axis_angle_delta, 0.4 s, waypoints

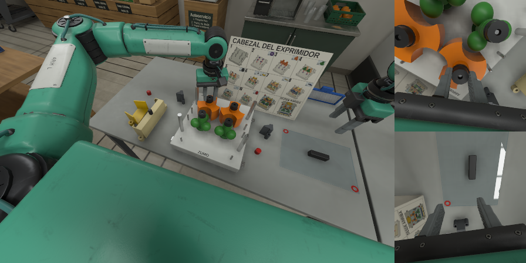R 541 -348 999, -1 0 -100, -100 -8 1, 59. L 550 109 971, 0 0 -100, -38 93 0, 29. Base. Camera 122 20 1379, 51 17 -84, 32 -95 0

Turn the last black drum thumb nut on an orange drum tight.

right position: 0.0 0.0 0.0; rotation: -0.43 -0.09 0.90 0.2
left position: -0.1 0.1 0.2; rotation: -0.01 0.00 -1.00 50.3; gripper: 0.1
base: 0.0 0.0 0.0
